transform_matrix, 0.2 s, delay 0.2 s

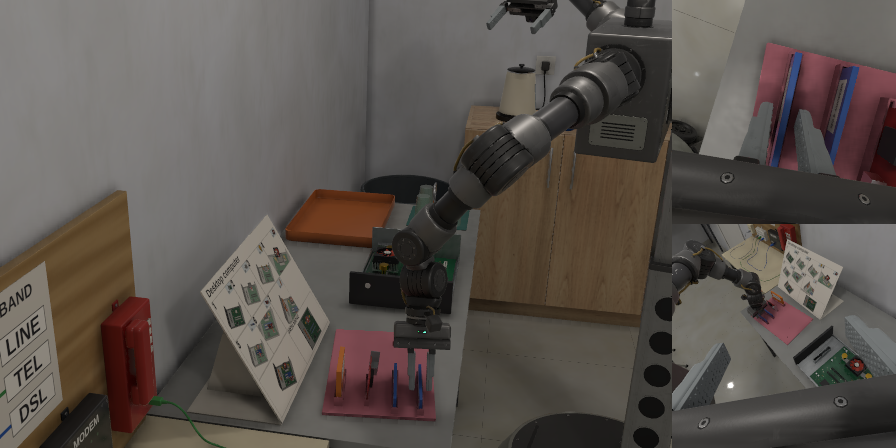R 331 25 668, 26 83 -50, 95 -30 -1, 110. L 302 666 40, -13 32 -94, 94 35 -1, 23. Base. Camera -127 1975 893, 40 -85 -35, -90 -43 1
right matrix: 0.158 0.953 0.257 0.331 0.474 -0.302 0.827 0.025 0.866 -0.008 -0.500 0.668; gripper: 0.110
left matrix: -0.329 0.935 -0.130 0.302 0.880 0.354 0.316 0.666 0.342 -0.010 -0.940 0.040; gripper: 0.023
base: 0.000 0.000 0.000

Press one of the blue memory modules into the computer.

right matrix: 0.157 0.953 0.257 0.331 0.474 -0.302 0.828 0.025 0.867 -0.008 -0.499 0.668
left matrix: -0.330 0.935 -0.129 0.302 0.880 0.354 0.317 0.666 0.342 -0.009 -0.940 0.039; gripper: 0.000
